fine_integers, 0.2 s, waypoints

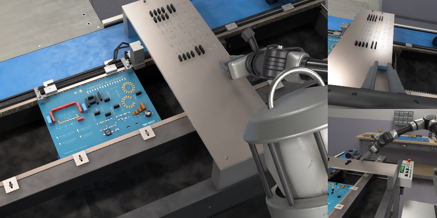R 646 -154 273, 73 2 -68, 3 -100 0, 25. Camera -241 442 1441, 55 -24 -80, -42 -91 -1
64571,-15416,27300,-28664,-367,-12483,2539

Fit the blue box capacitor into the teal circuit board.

64653,-14023,30199,-28662,-379,-12488,1813
